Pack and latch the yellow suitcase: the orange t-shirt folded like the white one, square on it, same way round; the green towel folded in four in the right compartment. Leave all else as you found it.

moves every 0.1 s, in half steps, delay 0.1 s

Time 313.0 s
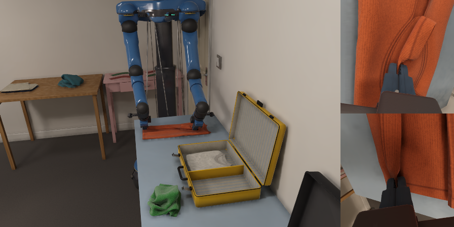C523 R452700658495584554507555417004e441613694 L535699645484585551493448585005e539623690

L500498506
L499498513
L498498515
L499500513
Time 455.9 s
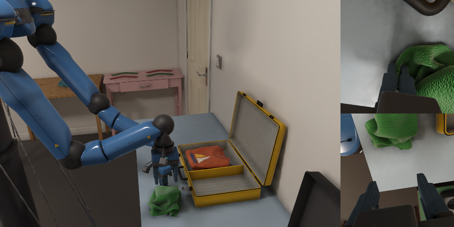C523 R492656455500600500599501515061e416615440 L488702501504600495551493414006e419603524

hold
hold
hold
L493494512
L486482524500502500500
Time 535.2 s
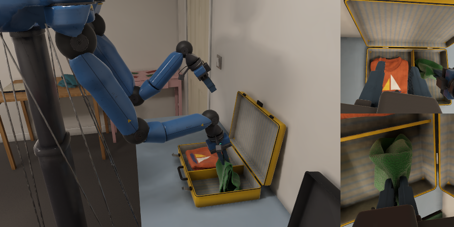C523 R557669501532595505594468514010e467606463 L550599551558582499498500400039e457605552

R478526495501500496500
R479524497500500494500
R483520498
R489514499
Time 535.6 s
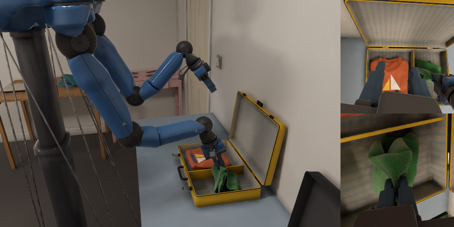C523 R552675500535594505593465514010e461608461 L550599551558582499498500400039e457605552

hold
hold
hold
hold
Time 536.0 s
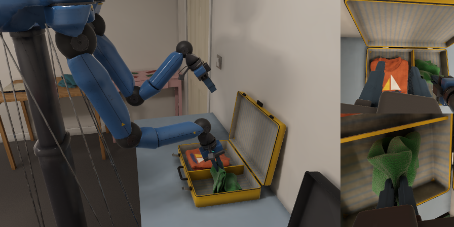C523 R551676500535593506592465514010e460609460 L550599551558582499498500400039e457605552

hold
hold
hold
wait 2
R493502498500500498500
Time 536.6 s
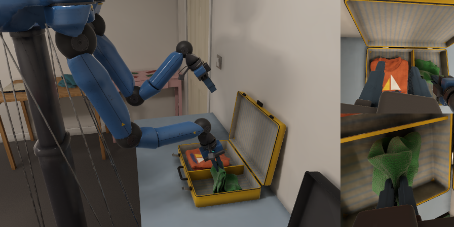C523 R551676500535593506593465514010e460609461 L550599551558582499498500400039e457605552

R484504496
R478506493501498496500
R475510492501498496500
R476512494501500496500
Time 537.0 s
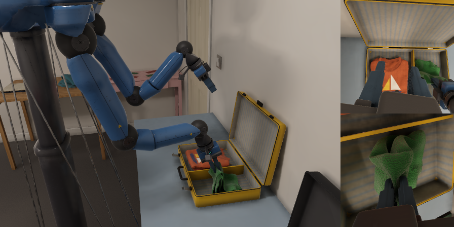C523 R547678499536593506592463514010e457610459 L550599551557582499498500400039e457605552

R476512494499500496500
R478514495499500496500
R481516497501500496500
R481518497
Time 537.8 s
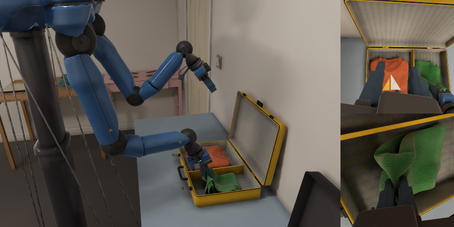C523 R538686497540592506590460514010e448612455 L550599551558582499498500400039e457605552

R489524499501500498500
R491526498
R491526498500498498500
R493520498
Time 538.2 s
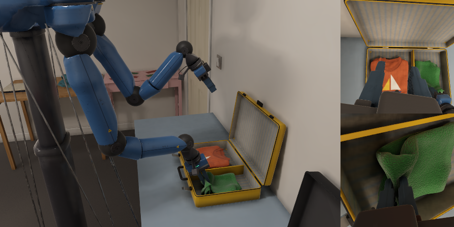C523 R536692497540591506590459514010e447613454 L550599551558582499498500400039e457605552

R496514499
hold
R500500500500500500500
hold
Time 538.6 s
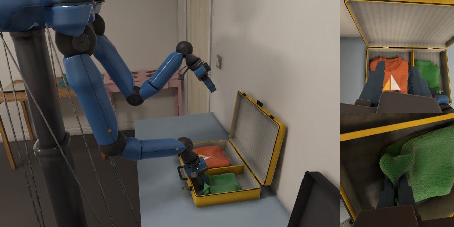C523 R535694496540591506590459515010e447613455 L550599551558582499498500400039e457605552

hold
R500500500500500500510
R498500500500500500518
R496500501
R496500501
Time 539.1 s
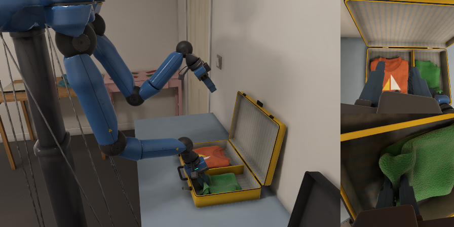C523 R535694496540592506590460514020e447613455 L550599551558582499498500400039e457605552

hold
R498498499
R491488498
R485474498500502500500
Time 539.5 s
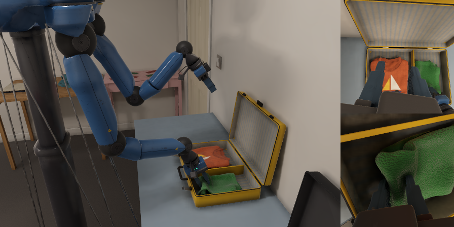C523 R534694496540591506590459515028e446613454 L550599551558582499498500400039e457605552

R478462495500502500503
R476450496502504500504
R476444496503508505500
R482442492504514509500
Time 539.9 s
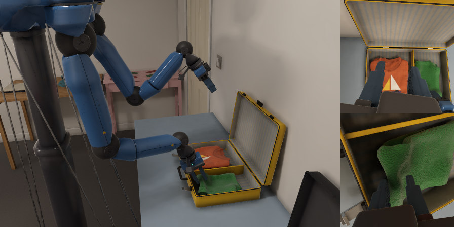C523 R530686496540591506590459512032e440614451 L550599551558582499498500400039e457605552

R485444491504518509500
R485450491504520509503
R485456491506524509500
R485460491506528509500
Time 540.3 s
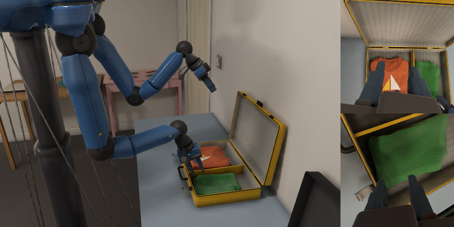C523 R526674494535594505594465499035e438614449 L550599551558582499498500400039e457605552

R487460491506530507500
R488460493506530507500
R486462493504530507500
R486462493504530507500
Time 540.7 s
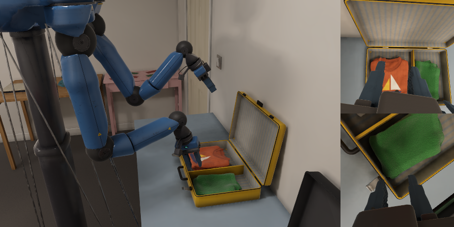C523 R523665492530595502593471477035e437614449 L550599551558582499498500400039e457605552

R486464493506530507500
R486466493506532507503
R486468493506532507500
R486468493503530505500
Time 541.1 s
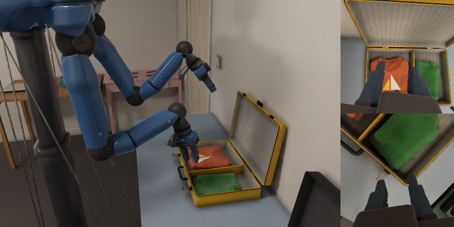C523 R520657490525597499586477454035e438614449 L550599551558582499498500400039e457605552

R488470493504530507500
R486474493506530507500
R486476493506530507500
R486478493506530507500
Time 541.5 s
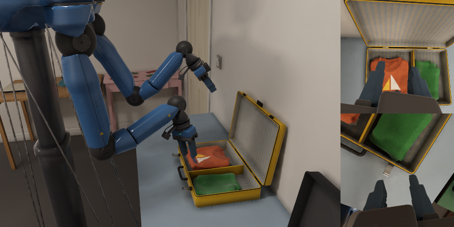C523 R517650489520598498573483434038e439614450 L550599551558582499498500400039e457605552

R486480493506530507500
R486482493504530507500
R488484495504530507500
R489488497506530507500
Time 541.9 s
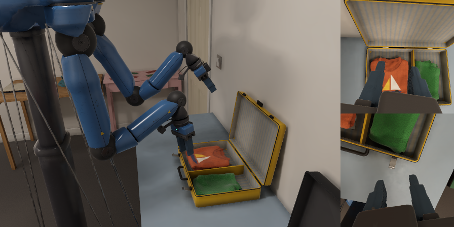C523 R514645487515599498557490418038e440614450 L550599551558582499498500400039e457605552

R491492498505524505500
R493496498503516503500
hold
hold
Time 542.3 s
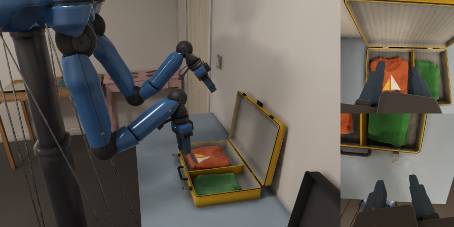C523 R512644487511599499541495409038e440614451 L550599551558582499498500400039e457605552

R500500500500500500500
hold
R500500500500498500503
R508504498498492500500 L505500497
R517508496499486502505 L513498493500498500500
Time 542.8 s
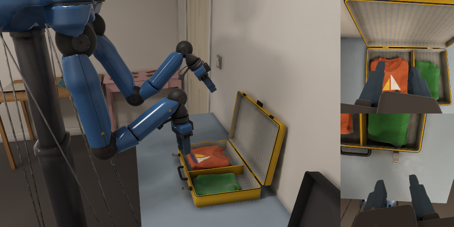C523 R512644487510599499542495409038e440614451 L550599551558582499498500400039e457605552

R530510494499478502500 L518498489500496498500
R538514494497470503500 L523498486501496498500
R540514494497468503500 L525498485501496498500
R539514492497470503503 L523498486500496498500
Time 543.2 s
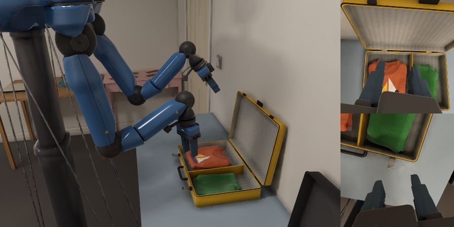C523 R519647486508600499558494419043e445613452 L555599548558581501501501400039e459604551

R539514492497470503500 L521498486500496498500
R538514494499468502500 L523498486499496496500
R538514494499468502500 L523498486500496498500
R539514492496470501504 L523498486501496498500
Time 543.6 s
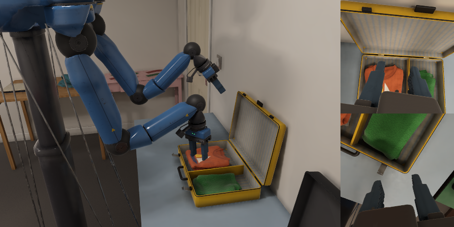C523 R528650484506600499576495435046e452612455 L560599545560580502504500400039e462602549

R539514492496470501500 L523498484501496498500
R537514493497468503500 L523498484500496498500
R540514494497468503500 L523496486499496496500
R540514494497470503504 L523498486500496498500
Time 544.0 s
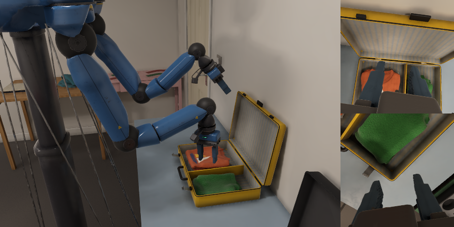C523 R537653482504600497590495456050e459610456 L565599542561579505507500400039e465600547

R537514493499470502500 L521500486500496498500
R537514493499468502500 L521498486500496498500
R540512494497468503500 L523498486501496498500
R540512494496470501503 L523498486501496498500
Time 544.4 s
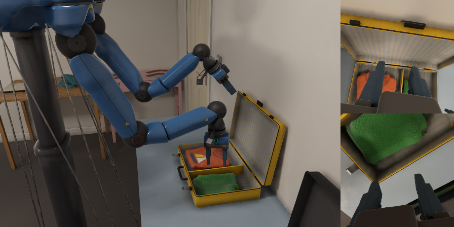C523 R545657481502600496598497479054e467607458 L570598539562578507511500401039e468598545

R537514493496470501500 L523498486500496498500
R537514493497470503500 L523496486500496498500
R540514494499468502500 L523498486500496498500
R538514494499470502503 L521498486500496498500
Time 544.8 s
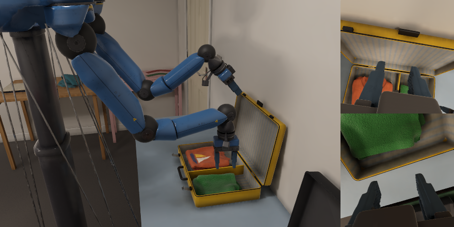C523 R554660480501600494600499502057e476602460 L576598536563578509514500401039e472595543

R530510494499478502500 L516498490
R519506495498484500500 L513498493500498498500
R510502498
hold
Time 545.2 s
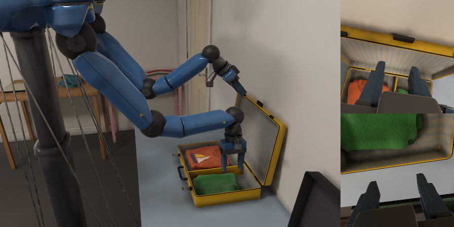C523 R560663478501600493598500519060e482598461 L580598534563577510516500401039e474593542

R498498500500500500500 L498498500
hold
hold
hold
hold
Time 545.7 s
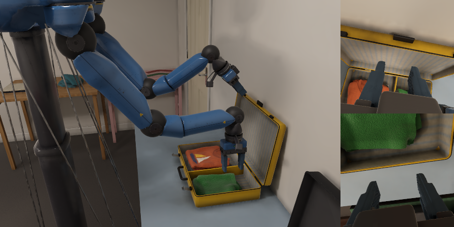C523 R560662478501600493598500519060e483598461 L579598534563577510516500401039e474593542

R499500502 L499500502
R499500502
hold
hold
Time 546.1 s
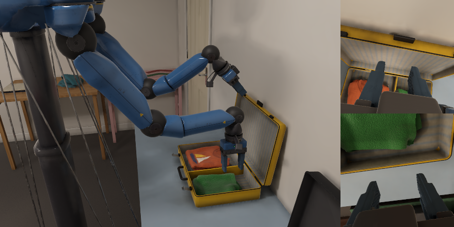C523 R560662479501600493598500519060e483598461 L579598534563577510516500401039e474593542

R489500499500500498497 L502500500504508501500
R479500497501500496492 L506500500511514501500
R466498496502500493500 L508502500514520505500
R458496496504500491494 L510502499516526506500
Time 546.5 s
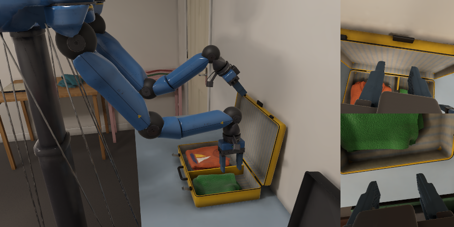C523 R558663479503600493598499519054e480600460 L580598534563577509510504401039e474592542

R453496495504500491500 L511502501518528506500
R455498495502500491495 L511502501518528506500
R455498495502500491500 L512504499518528506500
R457498494504500491495 L513504501518528506500
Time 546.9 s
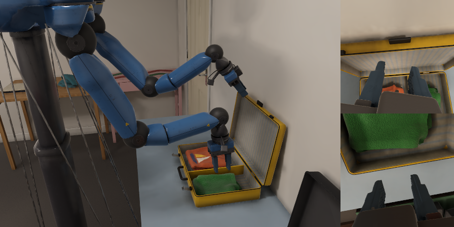C523 R548662477510599496598491519043e466607457 L583599534561579507489517402039e477590542

R458498496504500491500 L511504501518528506500
R456498497502502491495 L511504501518528508500
R455498495502502491500 L511502501518528508500
R455498495504500491495 L511502501518528506500
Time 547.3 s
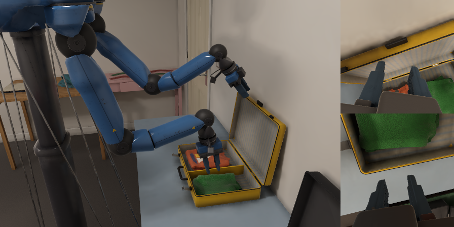C523 R539661476517599498597484518033e453612453 L585600534558581505467529410039e480587543

R455498495504500493500 L511504501518528506500
R455498495502500493495 L513504501518528506500
R456498497502500491500 L513504501518528506500
R456498497504500491495 L511504501518528506500
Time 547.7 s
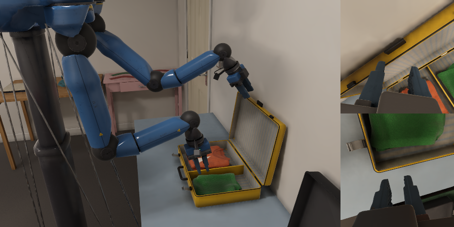C523 R529661475523597500596477517023e440614449 L588601535555583504447539424039e483584543

R457498494504500491500 L511502501518528506500
R455498495504500491495 L511502501518528506497
R455498495502500491500 L511504501518526506500
R455496495502500491496 L511502501518526506497
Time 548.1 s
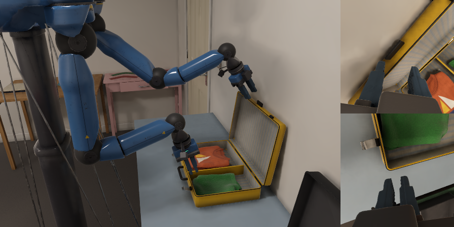C523 R519660474530595503594470516013e427614444 L591602535552585504431545444039e486581543

R456496497504500491500 L511504501518528506500
R456498497504500491500 L513502503518528506500
R455498495504500491500 L511504503518528506500
R457498494502502493493 L511502503518526506500
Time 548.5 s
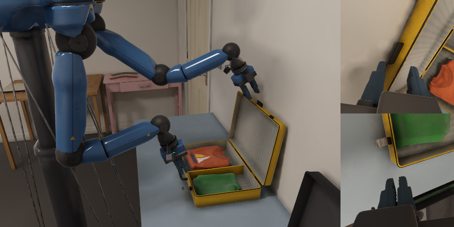C523 R509660473537593505591463515008e414612438 L594603535549587506419548467036e489577543

R466498496502502493500 L509502502514520505500
R479498499 L506500500509514504500
R489500499 L502500501504508501500
hold
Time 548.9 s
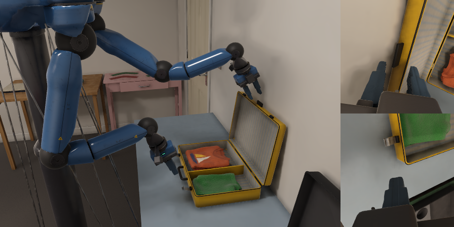C523 R502659472542591506590458514000e406609433 L596604536547588507413547485036e492573542

L500502500500500500500
L500500500
L500500500
L502504500
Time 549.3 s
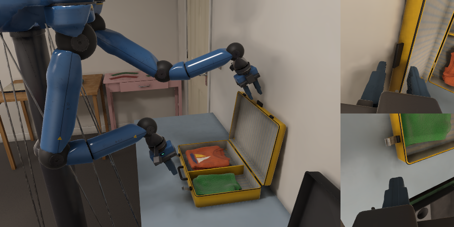C523 R501659472542591506590458514000e405608432 L596604536547588507413547487036e492573542

L504510499500500502500
L506518499
L507522496499500502500
L509524496499500504500
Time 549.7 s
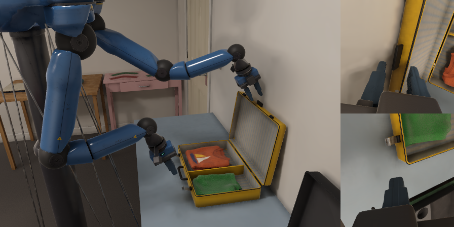C523 R501659472542591506590458514000e405608432 L597606536546589507412546487036e492572542

L510524498499498504500
L508524498499498504500
L508522498
L506518499500500502500
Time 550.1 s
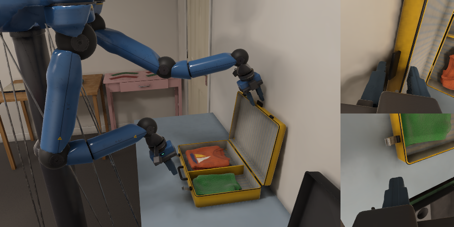C523 R501659472542591506590458514000e405609432 L599612535543590507411543486036e495568542

L504512499
hold
hold
hold
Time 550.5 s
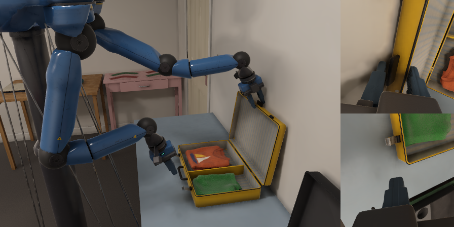C523 R501659472542591506590458514000e405608432 L600614535542590507411543486036e496566542

hold
hold
L493500498499500502500
L484500496497500505500
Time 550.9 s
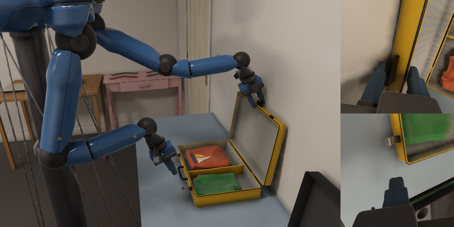C523 R501659472542591506590458514000e405608432 L599615535542591507411542486036e496566542

L476500496498502507500
L470498495498502507500
L467496494498500509500
L467496494499500511500
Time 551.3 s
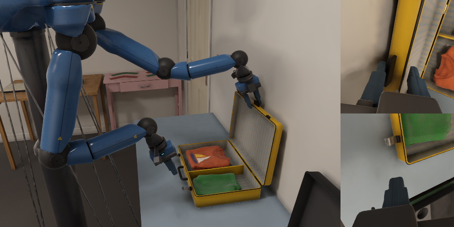C523 R501659472541591506590458514000e405608432 L594614534537593505409538486036e494570542

L468494496499500511500
L468494496499500511500
L468494496498500509500
L468496496498500509500
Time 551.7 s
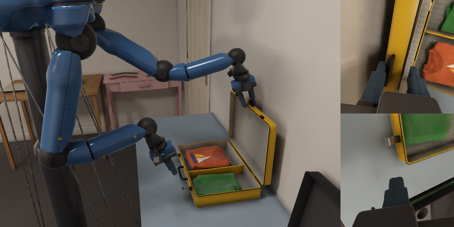C523 R501659472541591506590458514000e405609432 L587613533530595504406531485036e492573542

L468498496499500511500
L470496495501500510500
L476498496500500506500
L483500496499500504500
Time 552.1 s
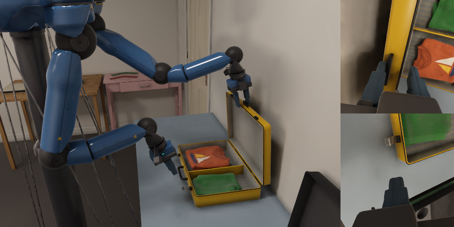C523 R501659472542591506590458514000e405608432 L580612532524597503404524485036e490575542

L489500499
hold
hold
L494498500500500500484
L487496499500500500475
